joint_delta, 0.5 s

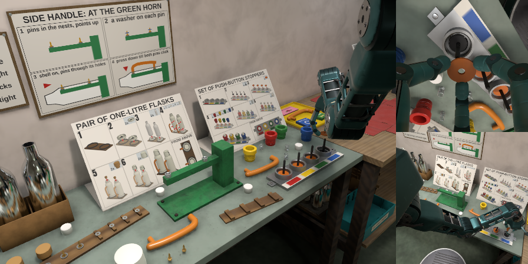R joints 58 29 79 -15 -71 -157, 331 -455 849, 0 1 -100, -15 99 1, 33, tips 0 -25 153, 21 12 153, -21 12 153. Torso joints 684. Base. Camera -46 627 1391, 63 -64 -44, -73 -68 -5

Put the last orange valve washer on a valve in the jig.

R502508464488532516485t500504499i496498499m505497498
